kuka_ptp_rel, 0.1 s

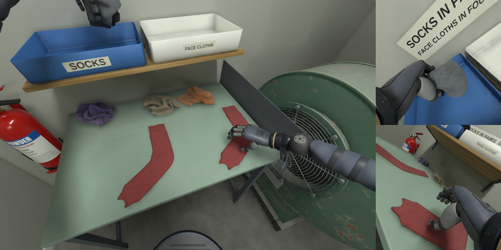R joints 39 68 -66 104 133 -20 -75, 504 -210 857, 26 39 -88, 50 73 47, 62, tips 15 8 124, 21 85 125, 4 85 125, -12 86 122, -28 88 109. L joints 111 29 -80 53 62 -83 40, 732 292 1266, 13 5 -99, -93 -33 -14, 22, tips 15 -28 124, 21 -65 125, 4 -66 126, -12 -66 121, -28 -67 109. Torso joints 692. Base. Head 0 49. Camera 129 0 1401, 66 0 -75, 0 -100 0

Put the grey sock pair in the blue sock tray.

R: GRIP(61.8)
L: PTP_REL {A1 -1.66, A2 0.76, A3 0.04, A4 1.30, A5 -0.57, A6 0.52, A7 1.31}
L: GRIP(21.1)
